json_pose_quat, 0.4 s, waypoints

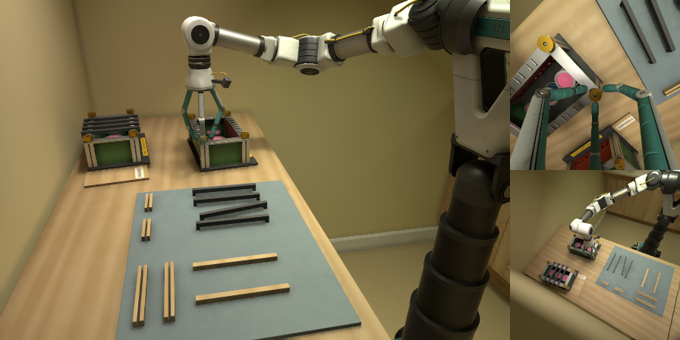R 525 -493 107, 0 0 -100, 94 33 0, 36, tips 0 -24 199, 21 12 200, -21 12 200. Base. Camera 683 558 521, -26 -86 -44, -96 28 1
{"arm": {"position": [0.525, -0.493, 0.107], "rotation": [0.001, -0.579, -0.815, -0.001], "gripper": 0.036, "thumb": [0.000, -0.024, 0.199], "index": [0.021, 0.012, 0.200], "middle": [-0.021, 0.012, 0.200]}, "base": [0.000, 0.000, 0.000]}

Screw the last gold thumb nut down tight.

{"arm": {"rotation": [0.002, -0.181, -0.983, -0.001], "middle": [-0.021, 0.013, 0.200]}}
